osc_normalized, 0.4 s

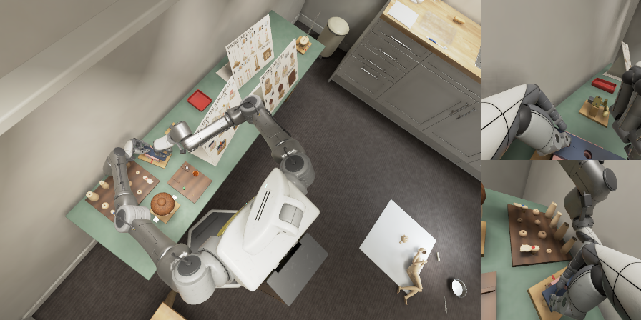R 606 -21 868, -6 -2 -100, 56 82 -5, 5, tips 16 34 134, 17 65 135, 6 47 80, -11 44 71. L 708 12 828, -30 -64 -71, -89 46 -4, 0, tips 17 -39 135, 17 -62 136, 7 -47 80, -11 -43 72. Base. Camera 147 204 2151, 12 -37 -92, -69 -70 19

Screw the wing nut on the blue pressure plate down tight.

[0.028, -0.004, -0.003, 0.020, 0.022, 0.708, 0.88, 0.000, 0.000, 0.000, -0.003, 0.011, 0.001, 0.000, 0.000, 0.000, 0.000, 0.000, 0.000, 0.000, 0.000, 0.000, 0.000, 0.000, 0.000, 1.00, -0.001, -0.008, 0.002, 0.000, 0.000, 0.000, 0.000, 0.000, 0.000, 0.000, 0.000, 0.000, 0.000, 0.000, 0.000]
